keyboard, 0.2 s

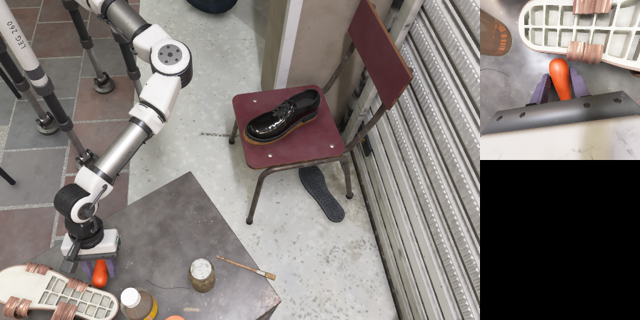R -297 906 232, 3 93 -37, -100 -1 -10, 39. Camera 1388, 3 86 52, 100 -3 0

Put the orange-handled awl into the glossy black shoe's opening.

> x33
